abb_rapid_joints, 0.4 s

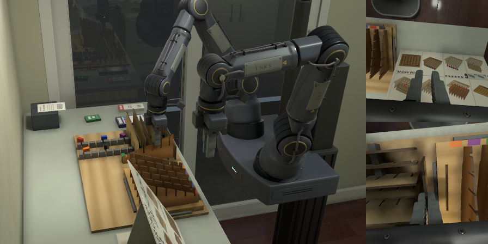R joints -9 33 7 112 -33 45 41, 413 -124 114, 0 0 -100, 0 100 0, 3. L joints -16 3 -21 91 -19 85 -4, 389 332 345, 0 0 -100, 1 100 0, 14. Torso joints 588. Base. Camera 780 1313 987, -27 -84 -47, -96 29 4
T_ROB_R: MoveAbsJ [-9.4,32.9,6.6,112.2,-32.9,45.3,40.6], vmax, fine, tool0;
T_ROB_R: g_MoveTo 2.7;
T_ROB_L: MoveAbsJ [-15.8,3.0,-20.7,91.0,-19.2,84.8,-3.7], vmax, fine, tool0;
T_ROB_L: g_MoveTo 14.0;
Set_torso [588.3];
Set_base [0.0,0.0,0.0];

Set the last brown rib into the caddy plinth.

T_ROB_R: MoveAbsJ [-10.1,23.7,11.5,106.0,-26.6,61.3,30.3], vmax, fine, tool0;
T_ROB_R: g_MoveTo 0.2;
Set_base [0.0,-0.1,0.0];
